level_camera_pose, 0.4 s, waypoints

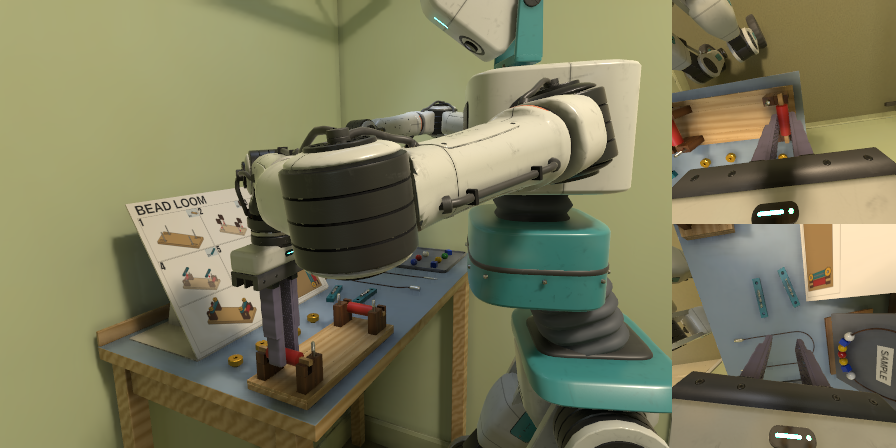R 60 236 1064, 0 100 0, -67 0 74, 43. L -86 294 585, 1 100 2, -53 3 -85, 19. Base. Camera 358, -1 18 98, 100 4 0
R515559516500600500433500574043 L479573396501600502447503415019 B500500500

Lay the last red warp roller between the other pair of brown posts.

L478574396505599509447510416000
